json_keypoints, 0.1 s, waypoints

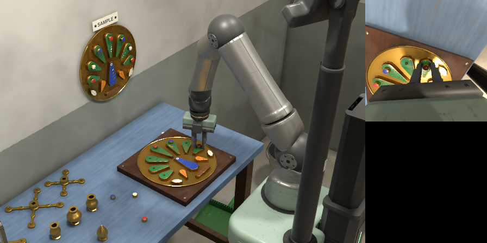R 452 -125 48, -1 0 -100, -93 -38 1, 23. Camera -382 1093 1124, 50 -67 -55, -80 -60 0
{"arm": {"points": [452.7, -125.2, 167.9, 471.6, -116.9, 47.7, 431.9, -133.1, 48.0]}}

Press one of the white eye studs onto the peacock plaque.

{"arm": {"points": [451.3, -125.3, 175.9, 471.5, -116.7, 56.0, 432.0, -133.3, 55.8]}}
